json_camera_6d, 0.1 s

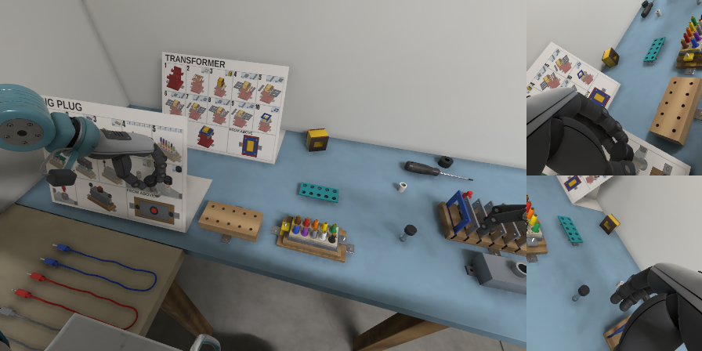R 419 129 408, 0 67 74, -21 -73 65, 78, tips 15 0 124, 21 92 126, 4 94 125. L -236 8 502, 0 67 74, -70 53 -48, 18, tips 15 -29 124, 24 -62 125, 6 -62 125. Base. Head 15 48. Camera 577, 0 -67 -74
{"right": {"position": [0.419, 0.129, 0.408], "rotation": [-0.977, 0.158, -0.140, -0.211, -0.726, 0.654], "gripper": 0.078, "thumb": [0.015, 0.000, 0.124], "index": [0.021, 0.092, 0.126], "middle": [0.004, 0.094, 0.125]}, "left": {"position": [-0.236, 0.008, 0.502], "rotation": [0.710, 0.523, -0.472, -0.704, 0.527, -0.475], "gripper": 0.018, "thumb": [0.015, -0.029, 0.124], "index": [0.024, -0.062, 0.125], "middle": [0.006, -0.062, 0.125]}, "base": [0.000, 0.000, 0.000], "head": [0.263, 0.838]}

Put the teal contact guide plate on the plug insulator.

{"right": {"position": [0.384, 0.107, 0.437], "rotation": [-0.989, 0.114, -0.100, -0.151, -0.735, 0.661], "gripper": 0.067, "thumb": [0.015, 0.004, 0.124], "index": [0.021, 0.090, 0.126], "middle": [0.004, 0.093, 0.125]}, "left": {"position": [-0.237, 0.008, 0.502], "rotation": [0.710, 0.522, -0.473, -0.704, 0.527, -0.475], "gripper": 0.003, "thumb": [0.016, -0.039, 0.121], "index": [0.023, -0.057, 0.124], "middle": [0.006, -0.057, 0.123]}, "base": [0.000, 0.000, 0.000], "head": [0.263, 0.838]}
